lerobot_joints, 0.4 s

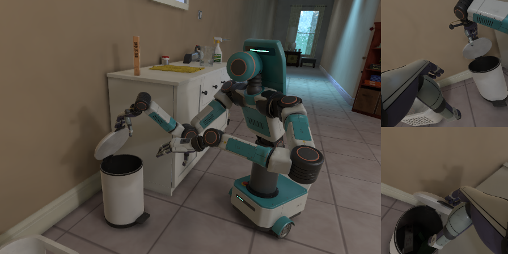R joints 71 6 6 91 -35 -103 44, 730 -378 591, 12 -7 -99, 36 -93 11, 93, tips 15 -10 122, 22 104 119, 4 105 123, -12 105 119, -29 101 99. L joints 93 50 -74 118 52 -37 40, 643 21 595, 17 -40 -90, -73 56 -39, 93, tips 15 10 122, 21 -103 119, 4 -105 123, -13 -106 119, -28 -102 98. Torso joints 10. Camera 1078 834 1080, -50 -79 -35, -85 52 5
{"right_j1.pos": 70.5, "right_j2.pos": 5.9, "right_j3.pos": 6.3, "right_j4.pos": 91.4, "right_j5.pos": -35.2, "right_j6.pos": -103.0, "right_j7.pos": 43.6, "right_grip.pos": 100, "right_thumb_x.pos": 14.8, "right_thumb_y.pos": -9.8, "right_thumb_z.pos": 121.9, "right_index_x.pos": 21.5, "right_index_y.pos": 103.7, "right_index_z.pos": 119.0, "right_middle_x.pos": 3.6, "right_middle_y.pos": 105.5, "right_middle_z.pos": 122.8, "right_ring_x.pos": -12.3, "right_ring_y.pos": 105.0, "right_ring_z.pos": 119.3, "right_little_x.pos": -28.5, "right_little_y.pos": 101.3, "right_little_z.pos": 98.5, "left_j1.pos": 93.4, "left_j2.pos": 50.3, "left_j3.pos": -73.6, "left_j4.pos": 117.7, "left_j5.pos": 52.0, "left_j6.pos": -36.7, "left_j7.pos": 39.5, "left_grip.pos": 100, "left_thumb_x.pos": 15.0, "left_thumb_y.pos": 9.7, "left_thumb_z.pos": 122.0, "left_index_x.pos": 21.2, "left_index_y.pos": -103.4, "left_index_z.pos": 119.1, "left_middle_x.pos": 4.0, "left_middle_y.pos": -105.0, "left_middle_z.pos": 122.9, "left_ring_x.pos": -12.5, "left_ring_y.pos": -105.6, "left_ring_z.pos": 119.4, "left_little_x.pos": -28.4, "left_little_y.pos": -101.5, "left_little_z.pos": 98.4, "t1.pos": 10.2}

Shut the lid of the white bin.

{"right_j1.pos": 73.3, "right_j2.pos": 2.5, "right_j3.pos": 3.9, "right_j4.pos": 97.5, "right_j5.pos": -39.7, "right_j6.pos": -112.1, "right_j7.pos": 39.5, "right_grip.pos": 100, "right_thumb_x.pos": 14.8, "right_thumb_y.pos": -9.8, "right_thumb_z.pos": 121.9, "right_index_x.pos": 21.5, "right_index_y.pos": 103.9, "right_index_z.pos": 119.4, "right_middle_x.pos": 3.8, "right_middle_y.pos": 105.6, "right_middle_z.pos": 122.8, "right_ring_x.pos": -13.1, "right_ring_y.pos": 105.6, "right_ring_z.pos": 119.9, "right_little_x.pos": -28.6, "right_little_y.pos": 101.4, "right_little_z.pos": 98.3, "left_j1.pos": 93.5, "left_j2.pos": 50.4, "left_j3.pos": -73.6, "left_j4.pos": 117.8, "left_j5.pos": 52.1, "left_j6.pos": -36.7, "left_j7.pos": 39.6, "left_grip.pos": 100, "left_thumb_x.pos": 15.0, "left_thumb_y.pos": 9.7, "left_thumb_z.pos": 122.0, "left_index_x.pos": 21.2, "left_index_y.pos": -103.4, "left_index_z.pos": 119.0, "left_middle_x.pos": 4.0, "left_middle_y.pos": -105.0, "left_middle_z.pos": 122.9, "left_ring_x.pos": -12.5, "left_ring_y.pos": -105.6, "left_ring_z.pos": 119.4, "left_little_x.pos": -28.4, "left_little_y.pos": -101.5, "left_little_z.pos": 98.4, "t1.pos": 9.9}
